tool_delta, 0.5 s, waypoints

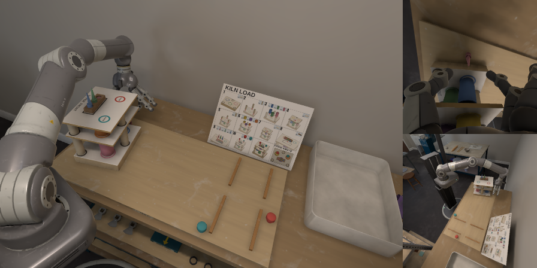R -297 763 1005, 3 98 -20, 99 -6 -12, 75, tips 0 -51 176, 30 124 157, 0 48 178, -30 125 157. Base. Camera 1711, 5 67 74, 100 -8 0

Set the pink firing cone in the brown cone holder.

R500499504500500500501t500499500i500499501m500501500r500500500 B500500500
